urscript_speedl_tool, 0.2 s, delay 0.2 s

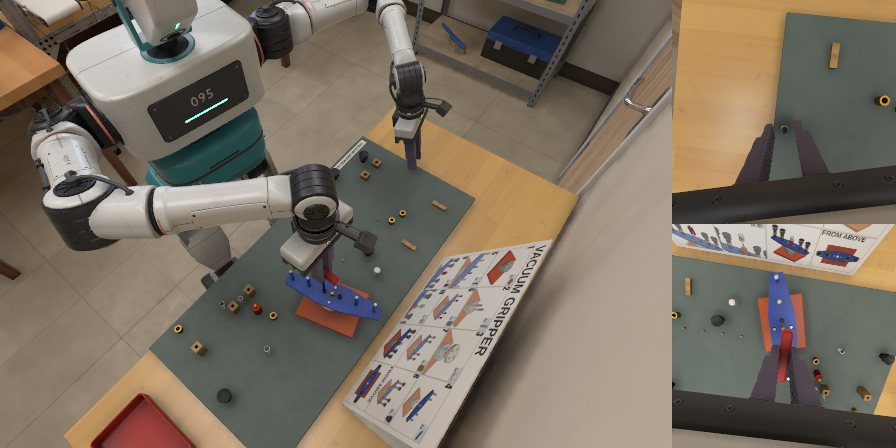R -37 676 301, 0 100 0, -62 -1 -79, 15. L 204 813 695, 19 98 -8, -39 0 -92, 30. Base. Camera 863, -1 86 52, 100 2 0

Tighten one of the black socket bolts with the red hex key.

speedl(in_tool([0.000, 0.000, 0.000, 0.02, 0.01, -2.02]), a=5) # right
rq_move(255) # right
speedl(in_tool([0.000, 0.000, 0.000, 0.00, 0.00, 0.00]), a=5) # left
rq_move(196) # left
set_base([0.000, 0.000, 0.00])
